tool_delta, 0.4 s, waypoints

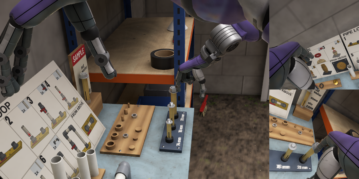R 150 472 888, 0 100 0, -77 0 64, 49, tips 15 2 124, 16 90 126, 7 44 74, -10 40 66. L -102 148 345, 0 100 0, 100 0 8, 96, tips 15 12 123, 21 -106 124, 4 -106 125, -13 -107 122. Base. Camera 597, -3 45 89, 100 7 0

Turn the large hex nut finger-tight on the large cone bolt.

R506502500500500500501t500500500i499503499m500500500r500500499 L500500500
